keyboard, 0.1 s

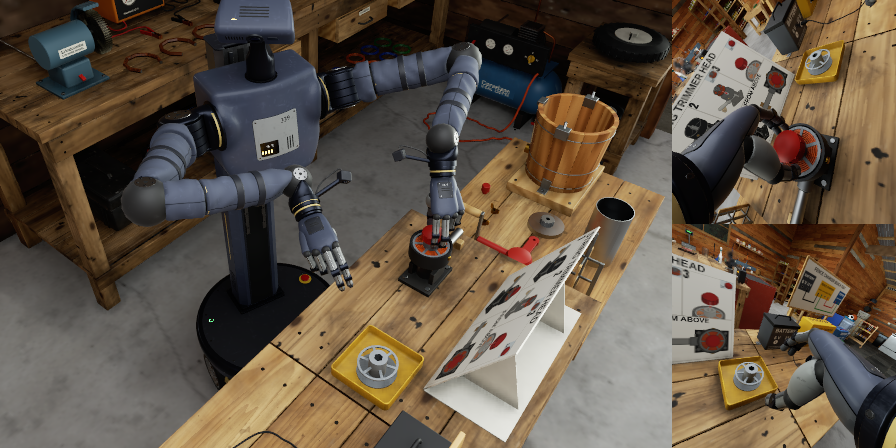R 36 920 852, 37 86 -33, 14 -41 -90, 75, tips 15 2 124, 24 91 126, 6 92 126, -10 40 66, -21 39 60. L 260 969 1038, 0 100 0, -10 -1 99, 59, tips 15 -10 125, 24 -84 125, 6 -84 125, -10 -40 63, -22 -40 57. Base. Camera 1971, 2 67 74, 100 -3 0

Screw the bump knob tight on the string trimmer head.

L> q10 little 0 0 1
